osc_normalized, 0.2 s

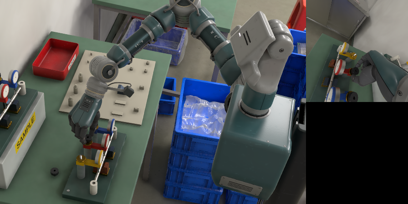R 503 -35 128, 0 0 -100, 20 98 0, 13, tips 15 27 124, 15 66 125, 6 44 74, -10 41 66, -21 39 59. Base. Camera 115 884 1183, 16 -73 -67, -95 -29 10

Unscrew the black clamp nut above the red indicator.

[0.000, 0.000, 0.000, 0.003, 0.004, 0.103, 0.78, 0.004, 0.012, -0.002, 0.003, -0.011, -0.002, 0.000, 0.000, 0.000, 0.000, 0.000, 0.000, 0.000, 0.000, 0.000, 0.000, 0.000, 0.000]
